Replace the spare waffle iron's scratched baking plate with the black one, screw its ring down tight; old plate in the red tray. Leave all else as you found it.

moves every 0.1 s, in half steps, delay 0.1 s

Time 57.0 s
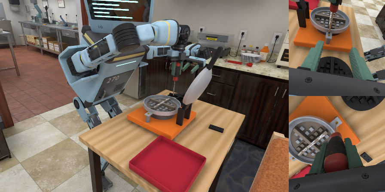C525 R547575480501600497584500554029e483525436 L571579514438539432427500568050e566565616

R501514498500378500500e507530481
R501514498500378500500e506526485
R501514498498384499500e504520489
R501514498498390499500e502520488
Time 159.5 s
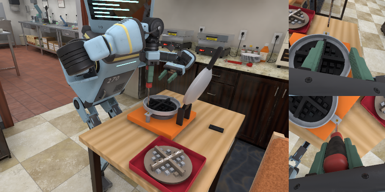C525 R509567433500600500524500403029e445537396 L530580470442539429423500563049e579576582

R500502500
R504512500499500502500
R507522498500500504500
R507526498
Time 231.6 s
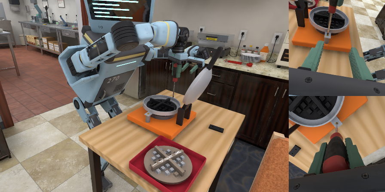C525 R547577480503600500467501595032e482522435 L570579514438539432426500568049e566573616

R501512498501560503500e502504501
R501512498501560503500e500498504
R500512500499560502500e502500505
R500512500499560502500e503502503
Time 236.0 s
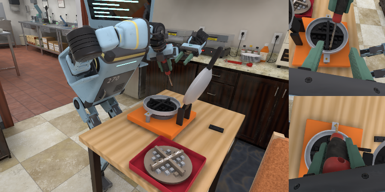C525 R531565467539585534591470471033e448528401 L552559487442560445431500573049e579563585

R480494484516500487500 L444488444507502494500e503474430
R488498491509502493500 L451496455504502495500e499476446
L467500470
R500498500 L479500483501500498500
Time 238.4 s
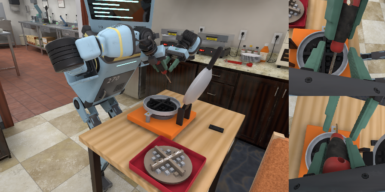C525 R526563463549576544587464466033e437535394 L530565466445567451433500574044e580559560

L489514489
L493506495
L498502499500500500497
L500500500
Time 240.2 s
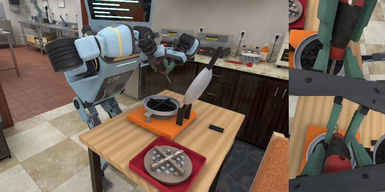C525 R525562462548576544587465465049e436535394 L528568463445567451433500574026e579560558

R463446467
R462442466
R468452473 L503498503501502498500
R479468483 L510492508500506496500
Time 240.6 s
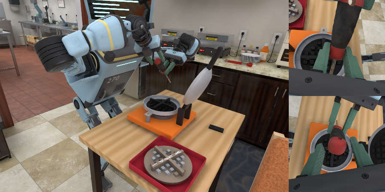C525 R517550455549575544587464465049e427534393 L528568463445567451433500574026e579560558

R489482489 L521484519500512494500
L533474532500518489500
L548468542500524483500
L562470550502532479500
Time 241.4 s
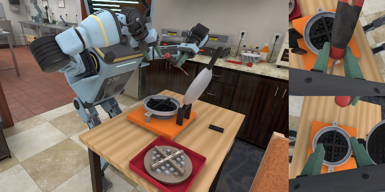C525 R515546453549575544587464465049e425533393 L551564478448581472468512594026e579556561

R500502500500500500500 L605580517503542471500e499518485
R500500500 L606580515503542471500e498500489
L606580515501542470500e498488493
L608578514501542470500e497486492
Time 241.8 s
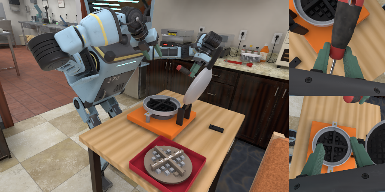C525 R515546453549575544587464465049e425533393 L574580482459591489503514599026e579557558

L610578514501542470500e497496486
L611576512501542470500
L608578514501542470500
L606574513501542470500
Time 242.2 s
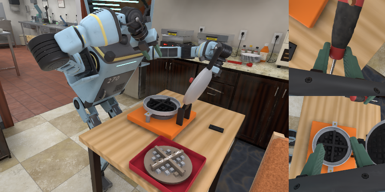C525 R515546453549575544587464465049e425533393 L597597486476597499536510593026e579558554

L594574511502536473500
L574574507502528477500
L547576505499520485500
L522578504499510491500
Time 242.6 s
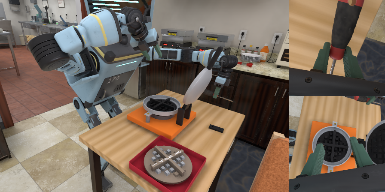C525 R515546453549575544587464465049e425533393 L615612488493600504559501581026e578564551

L507568503
L502550501
L500534500500500500500
R500500500 L498524499
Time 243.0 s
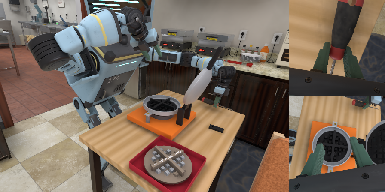C525 R515546453549575544587464465049e425533393 L617624489496600504561500579026e578568552

L498514499
L501506498
hold
hold
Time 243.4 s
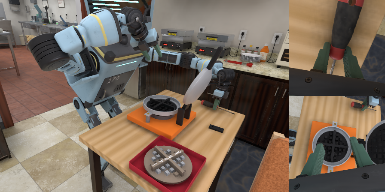C525 R515546453549575544587464465049e425533393 L617628488496600504561500579026e578570551

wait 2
L500502500
L500504500
L500506500
L500508500
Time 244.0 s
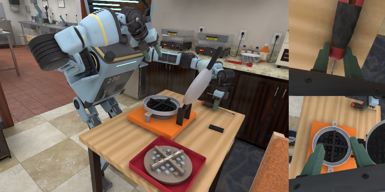C525 R515546453549575544587464465049e425533393 L617629488496600504561500579026e578571551

L499510502
L499508502
L500500500
hold
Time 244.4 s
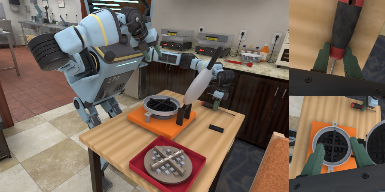C525 R515546453549575544587464465049e425533393 L617630488496600504561500579026e578571551

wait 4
L499500502500500500512
hold
hold
hold
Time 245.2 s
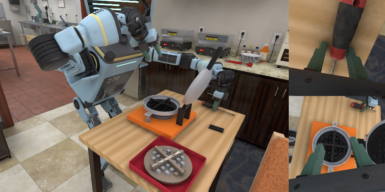C525 R515546453549575544587464465049e425533393 L617630489496600504561500579038e578571551

L500500500500500500504
hold
L500498500
L500488500
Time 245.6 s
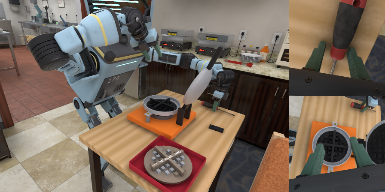C525 R515546453549575544587464465049e425533393 L617630489496600504561500579042e578571551

L501478498
L501462498
L501446496500500500509
L503430497
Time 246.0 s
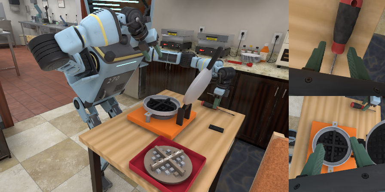C525 R515546453549575544587464465049e425533393 L617622488496600504561500579048e578567551

L503420499500500500510
L503418499
L503426497500500500503
L501444496
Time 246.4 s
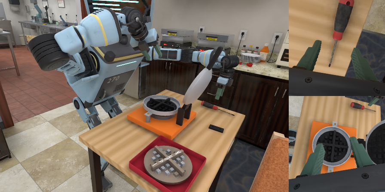C525 R515546453549575544587464465049e425533393 L617607488496600503561500579061e578561550

L501466498
L502486501
L502496501
hold
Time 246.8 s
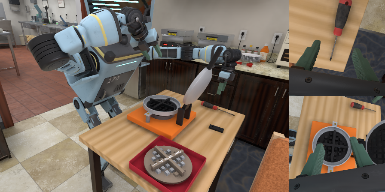C525 R515546453549575544587464465049e425533393 L618600488496600504561500579061e577557548

L500500500
hold
hold
hold
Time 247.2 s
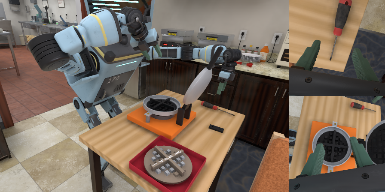C525 R515546453549575544587464465049e425533393 L618600487496600504561500579061e577557548

hold
hold
hold
hold
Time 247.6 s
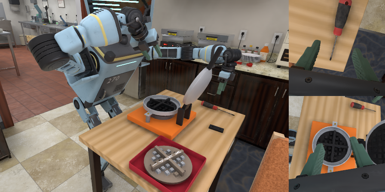C525 R515546453549575544587464465049e425533393 L618600488496600504561500579061e577557548

done
